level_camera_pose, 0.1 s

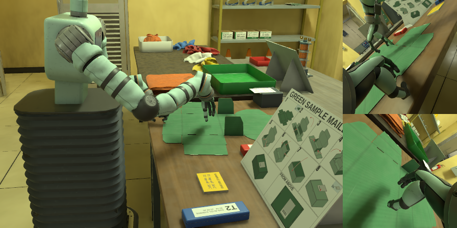R 160 509 1331, 10 100 -2, 41 -3 91, 49, tips 13 10 105, 17 72 105, 3 71 105. L -53 552 1372, 9 97 -21, -95 15 28, 18, tips 13 -18 91, 14 -61 91, 5 -37 62. Base. Camera 564, 0 35 94, 100 0 0
R540627583510600498541497591049t500500500i500500500m500500500 L487638593509597479405515528018t500500500i500500500m500500500 B500500500

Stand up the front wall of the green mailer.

R546619577522598498524497597035t500504500i500495500m500496500 L487638593509597479405515528019m500500501
